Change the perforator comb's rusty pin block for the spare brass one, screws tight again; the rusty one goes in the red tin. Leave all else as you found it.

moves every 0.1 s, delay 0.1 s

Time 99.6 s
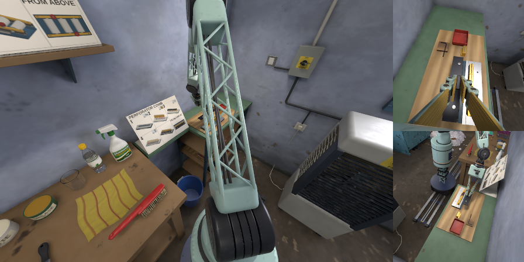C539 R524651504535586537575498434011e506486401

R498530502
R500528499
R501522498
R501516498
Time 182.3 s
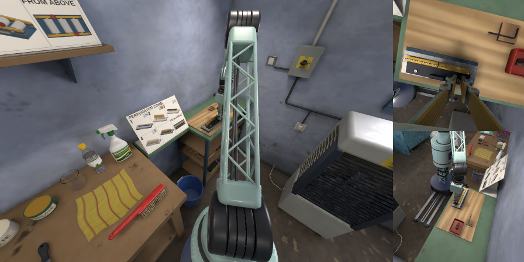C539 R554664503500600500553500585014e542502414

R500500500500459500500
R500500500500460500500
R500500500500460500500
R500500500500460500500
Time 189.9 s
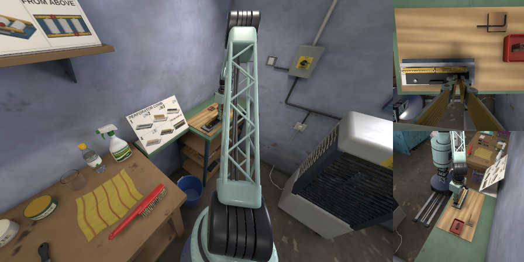C539 R554664503500600500581500559009e542502414

R500499500500540500500
R500499500500533500500
R500499500500516500500
hold
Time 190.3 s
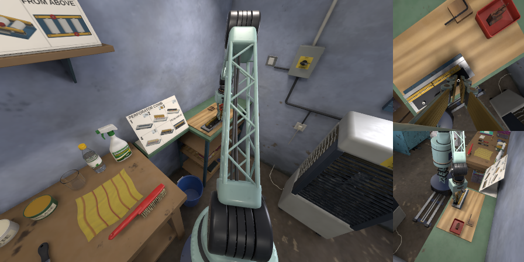C539 R554664503500600500599500510009e543502414

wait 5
R499498500
hold
hold
R500498500500500500510
R500498500500500500505
hold
hold
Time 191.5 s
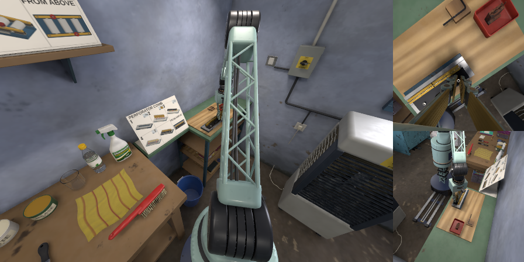C539 R554664503500600500599500510010e542502414

R500501500500493500500
R500501500500476500500
R500500500500464500500
R500500499500460500500
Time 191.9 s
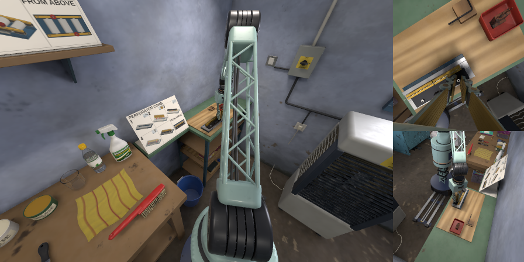C539 R554663503500600500596500526014e542502414

R500500500500460500500
R500500500500460500500
R500500500500460500500
R500500500500459500500
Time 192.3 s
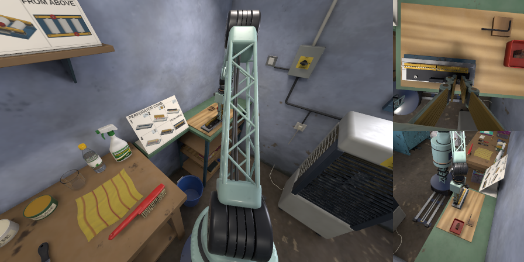C539 R554663503500600500564500577014e542502414

R500500500500460500500
R500500500500460500500
R500500500500460500500
R500500500500460500500
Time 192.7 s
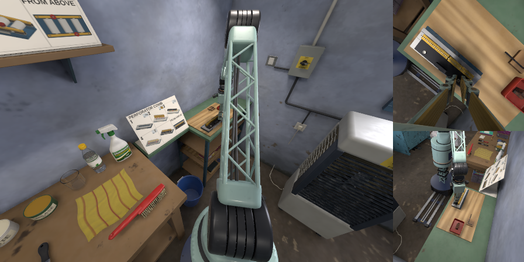C539 R554663503500600500507500600014e542502414

R500500500500460500500
R500500500500460500500
R500500500500460500500
R500500500500460500500
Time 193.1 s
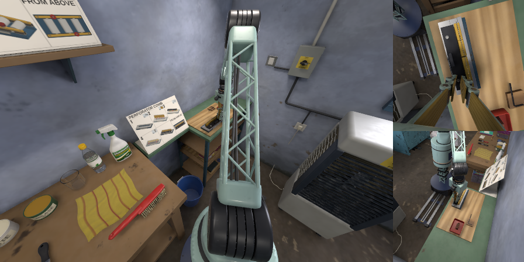C539 R554663503500600500448500585014e542502414

R500500500500460500500
R500500500500460500500
R500500500500460500500
R500500500500460500500
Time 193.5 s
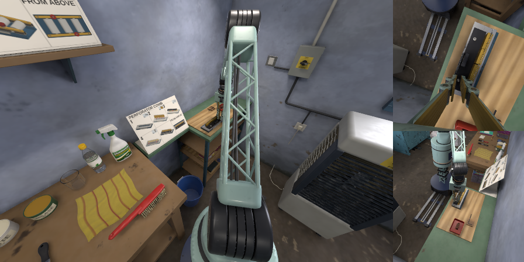C539 R554663503500600500408500539014e542502414

R500500500500459500500
R500500500500460500500
R500500500500460500500
R500500500500460500500
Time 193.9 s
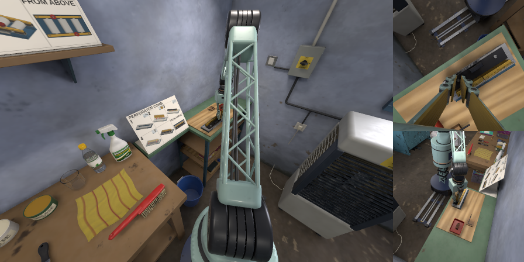C539 R554663503500600500402500479014e542502414

R500500500500460500500
R500500500500460500500
R500500500500460500500
R500500500500460500500
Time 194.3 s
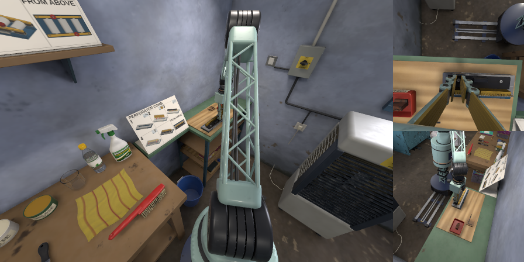C539 R554663503500600500433500426014e542502414

R500500500500460500500
R500500500500460500500
R500501500500460500500
R500500500500460500500
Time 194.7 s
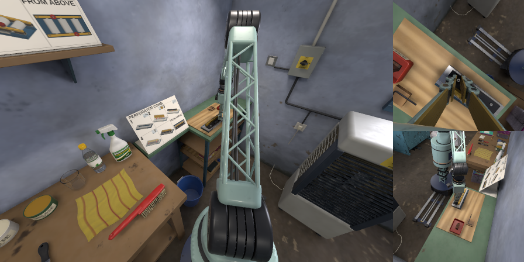C539 R554663503500600500488500401014e542502414

R500500500500460500500
R500500500500460500500
R500500500500460500500
R500500500500460500500
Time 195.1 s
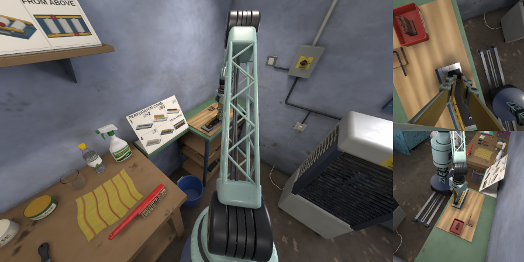C539 R554663503500600500548500412014e542502414

R500500500500460500500
R500500500500460500500
R500500500500472500500
R500500500500489500500
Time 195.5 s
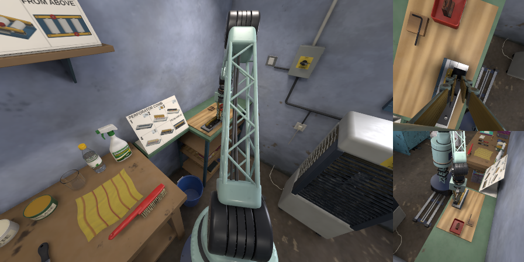C539 R554663503500600500590499456014e542502414

R500500500500498500500
hold
R500500500500500500486
hold
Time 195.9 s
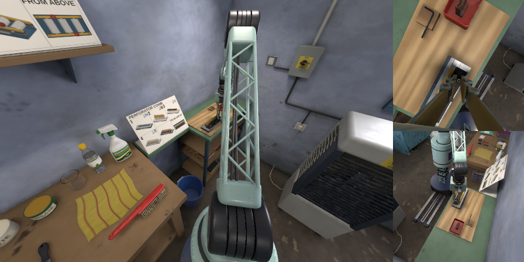C539 R554663503500600500594499466014e542502414

hold
hold
R500500500500501501500
R500500500500513501500
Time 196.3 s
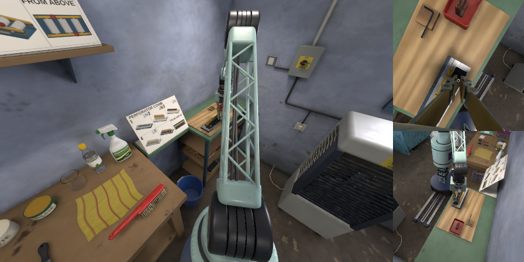C539 R554663503500600500594499466008e542502414

R500500500500529500500
R499500500500538499500
R499500500500540500500
R500500500501540500500
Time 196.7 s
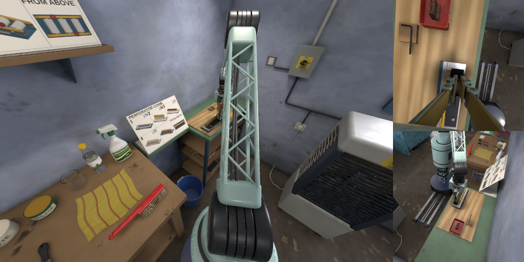C539 R554663503501600500570499428008e542502414

R500500500500540500500
R500500500500540500500
R499500500500540501500
R499500500500540500500
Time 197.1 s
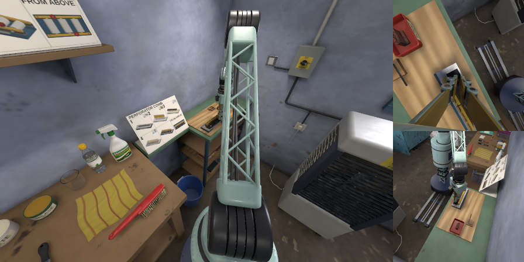C539 R554663503500600500516500401008e542502414

R500500500500540500500
R500500500500540500500
R500500500500540501500
R499500500500540500500
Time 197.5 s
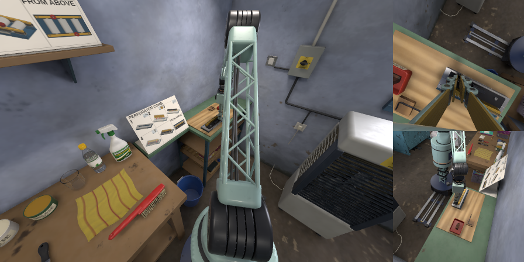C539 R554663503500600500456500410008e542502414

R499500500500541500500
R499500500500540500500
R500500500500540500500
R500500500500540500500
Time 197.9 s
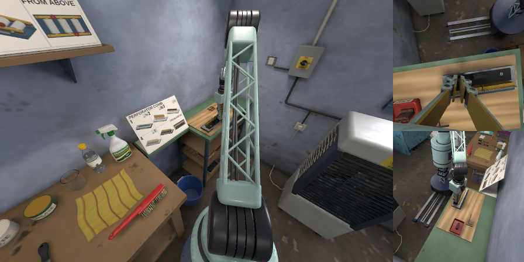C539 R554663503500600500412500453008e542502414

R500499500500540500500
R500499500500540500500
R500499500500540500500
R500499500501540500500
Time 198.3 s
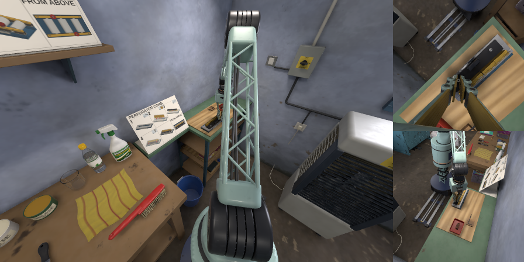C539 R554664503500600499401501513008e542502414

R500499500501540500500
R500499500500540500500
R500499500499540501500
R500499500500540500500
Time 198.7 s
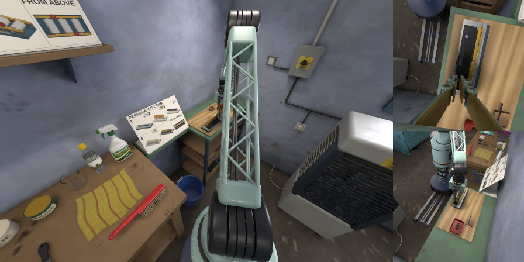C539 R554664503500600499427501568008e542502414

R500499500501540500500
R499499500501540500500
R500499500500540500500
R500499500500540500500
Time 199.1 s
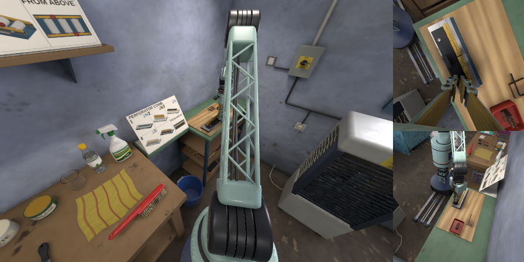C539 R554664503500600500480500598008e542502414

R500499500500540500500
R500499500500540501500
R500499500500540501500
R500499500500541500500
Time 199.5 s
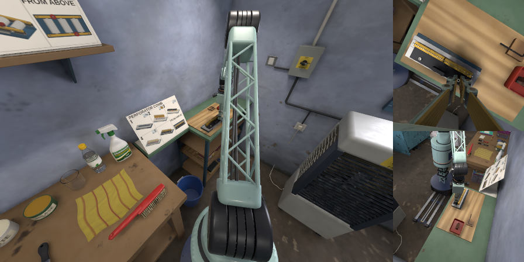C539 R554664503500600500540501592008e542502414

R500499500500541499500
R500499500500540499500
R500499500501540500500
R500499500501540501500
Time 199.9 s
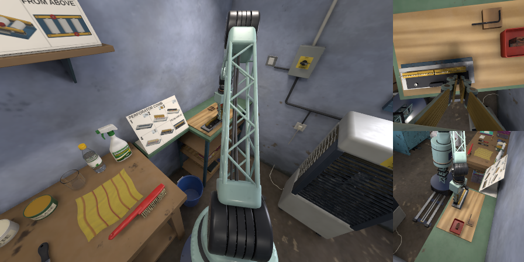C539 R554664503501600499586500551008e542502414

R500499500500537500500
R500499500499523500500
hold
hold
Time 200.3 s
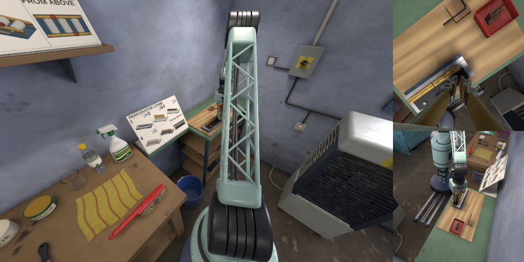C539 R554664503500600499600500510008e542503414

R500499500501500500500
hold
hold
R500499500500500500510
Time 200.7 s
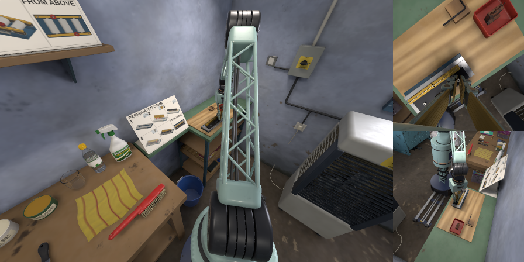C539 R554664503500600500600500510008e542502414

R500499500500500500506
hold
hold
R499501500500497500500
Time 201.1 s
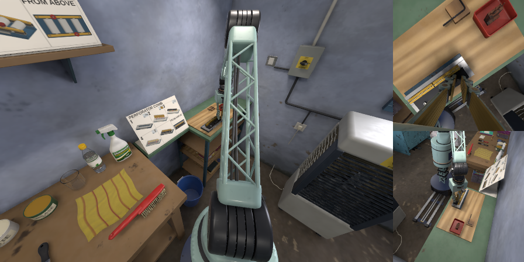C539 R554663503500600500600500510014e542502414

R499501500500483500500
R500500500500467500500
R501500500500460500500
R500500499500460500500
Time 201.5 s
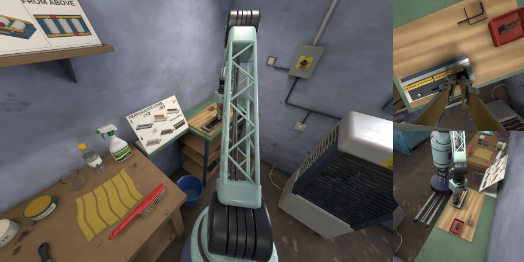C539 R554663503500600500591500542014e542502414

R500500500500460500500
R500500500500460500500
R500500500500460500500
R500500500500460500500
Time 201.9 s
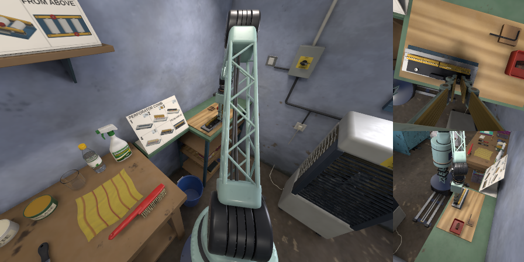C539 R554663503500600500550500587014e542502414

R500500500500460500500
R500500500499460500500
R500500500499460500500
R500500500500460500500
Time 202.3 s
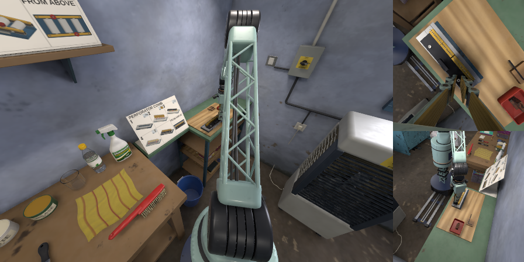C539 R554663503500600500490500600014e542502414

R500500500500460500500
R500500500500460500500
R500500500500460500500
R500500500500460500500
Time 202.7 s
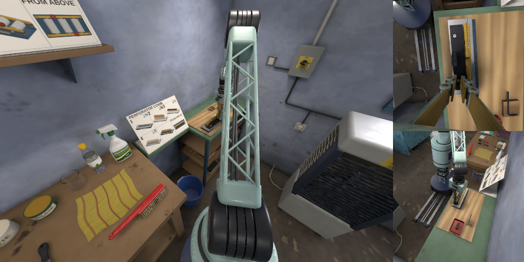C539 R554663503500600500434500575014e542502414

R500500500500460500500
R500500500500460500500
R500500500500460500500
R500500500500460500500
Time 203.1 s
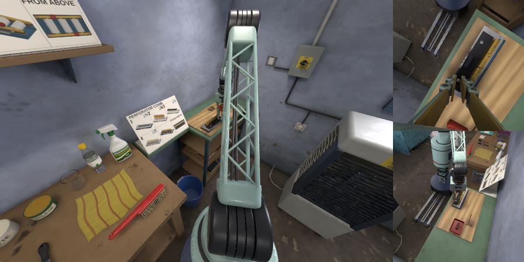C539 R554663503500600500403500523014e542502414

R500500500500460500500
R500500500500460500500
R500500500500460500500
R500500500500459500500
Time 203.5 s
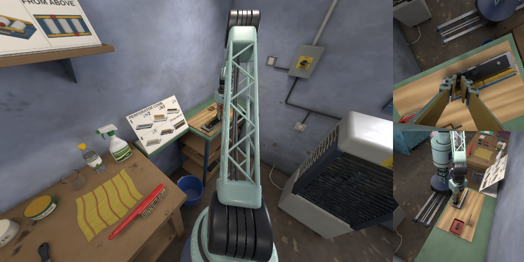C539 R554663503500600500407500463014e542502414

R500500500500460500500
R500500500500460500500
R500500500500460500500
R500500500500460500500
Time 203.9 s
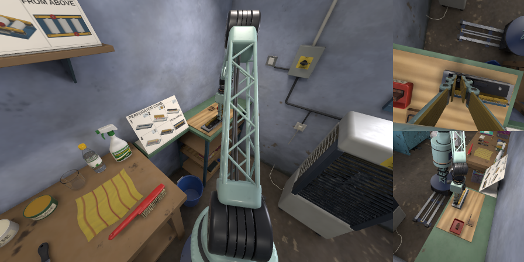C539 R554663503500600500446500416014e542502414

R500500500500460500500
R500500500500460500500
R500500500500460500500
R500500500500460500500
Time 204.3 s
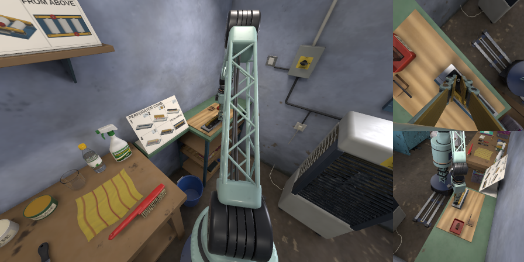C539 R554663503500600500505500400014e542502414

R500500500500460500500
R500500500500460500500
R500500500500460500500
R500500500500460500500
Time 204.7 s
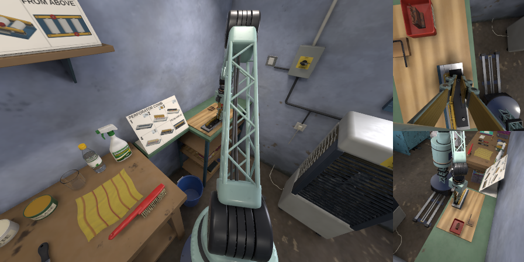C539 R554663503500600500562500422014e542502414

R500500500500460500500
R500500500500466500500
R500500500500482500500
hold
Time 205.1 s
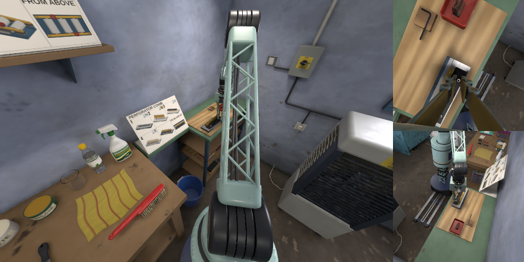C539 R554663503500600500593500464014e542502414

hold
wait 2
R500501500
hold
hold
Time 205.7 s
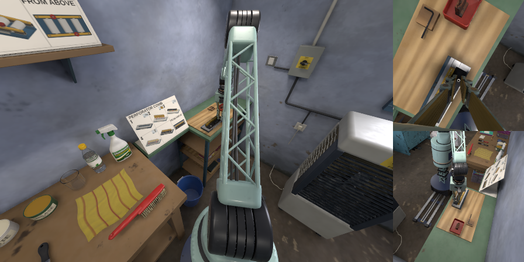C539 R554663503500600500594500465014e542502414

hold
R500500500500500500486
hold
hold
hold
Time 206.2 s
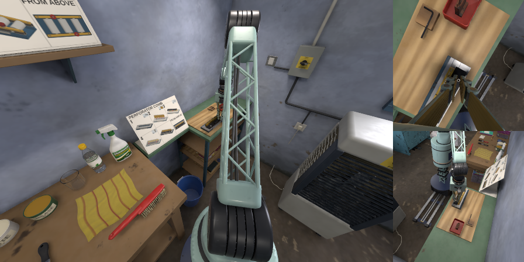C539 R554664503500600500594500465009e542502414

R500500500500506500500
R500500500500522500500
R500500500500535500500
R500500500500540500500
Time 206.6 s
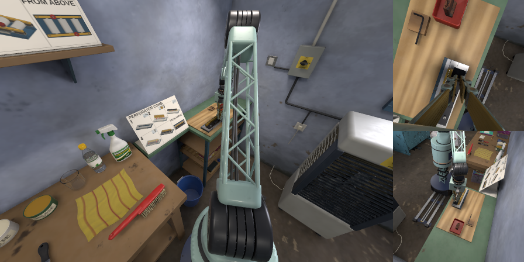C539 R554664503500600500584500445009e542502414

R500500500500540500500
R500500500500540500500
R500500500500540500500
R500500500500540500500
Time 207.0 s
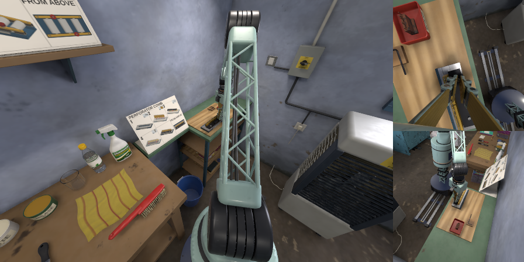C539 R554664503500600500536500407009e542502414

R500500500500540500500
R500500500500540500500
R500500500500540500500
R500500500500540500500
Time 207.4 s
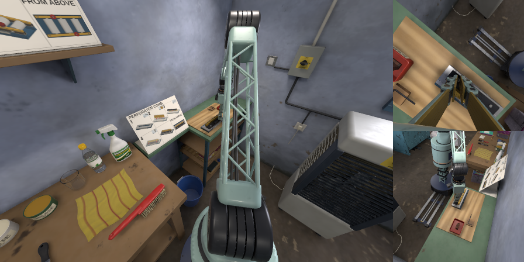C539 R554664503500600500476500403009e542502414

R500500500500540500500
R500500500500541500500
R500500500500540500500
R500500500500540500500
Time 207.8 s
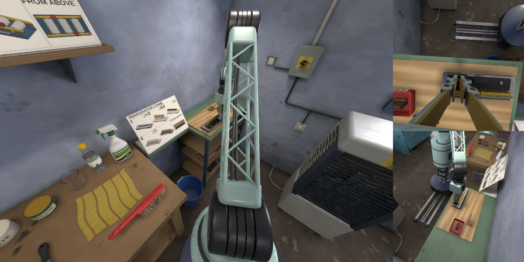C539 R554664503500600500424500435009e542502414

R500500500500540500500
R500500500500540500500
R500500500500540500500
R500500500500540500500
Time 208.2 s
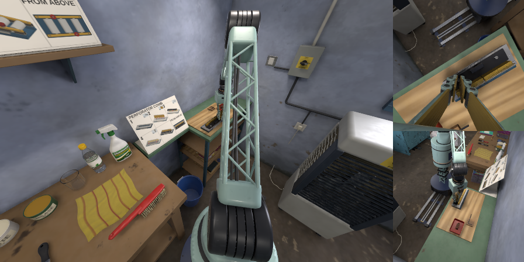C539 R554664503500600500400500491009e543502414

R500500500500540500500
R500500500500540500500
R500500500500540500500
R500500500500540500500
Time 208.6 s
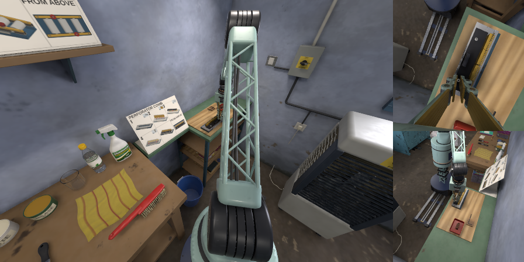C539 R554664503500600500414500551009e542502414

R500500500500540500500
R500500500500540500500
R500500500500540500500
R500500500500540500500
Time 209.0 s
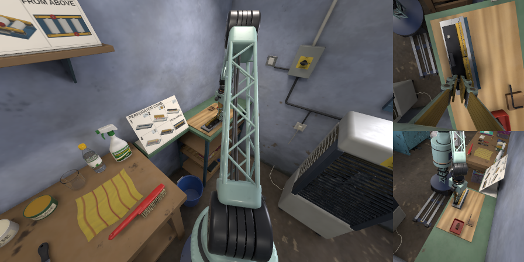C539 R554664503500600500459500591009e542502414

R500500500500540500500
R500500500500540500500
R500499500500540500500
R500499500500541500500
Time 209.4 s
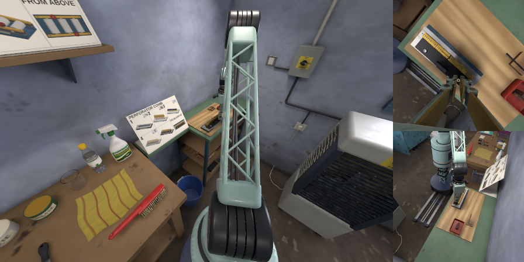C539 R554664503500600500519500598008e542502414

R500499500500541500500
R500499500500540500500
R500499500500540500500
R500499500500540500500
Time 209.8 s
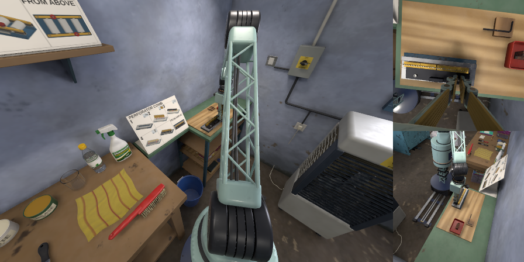C539 R554664503500600500573500568009e542502414

R500499500500540500500
R500499500500540500500
R500499500500529500500
R500499500500513500500
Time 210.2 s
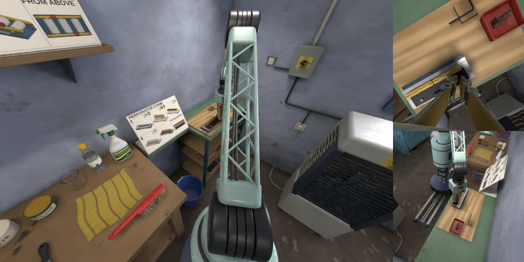C539 R554664503500600500599500515009e542502414

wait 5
R500498500
hold
hold
R500498500500500500510
R500498500500500500505
